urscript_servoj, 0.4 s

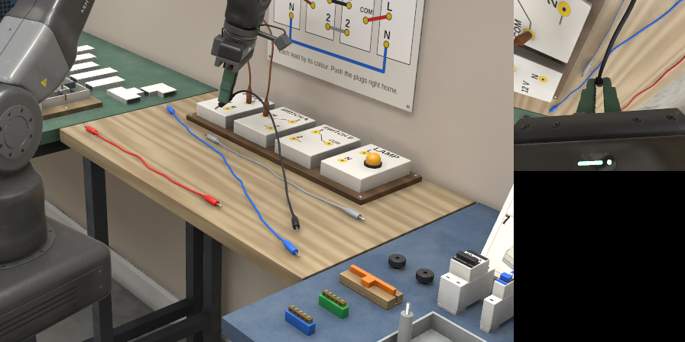R joints -11 55 59 13 69 72, 669 96 917, -8 19 -98, -91 -41 0, 10. Torso joints 474. Base. Camera -528 -939 1473, 71 57 -41, 63 -77 3
servoj([-0.1845, 0.9561, 1.0370, 0.2224, 1.2018, 1.2497])
rq_move(231)
set_torso([0.474])
set_base([0.000, 0.000, 0.0000])

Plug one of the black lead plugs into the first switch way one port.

servoj([-0.2403, 0.9769, 1.0086, -0.0908, 1.1089, 1.1229])
rq_move(254)
set_base([0.000, 0.000, -0.0001])
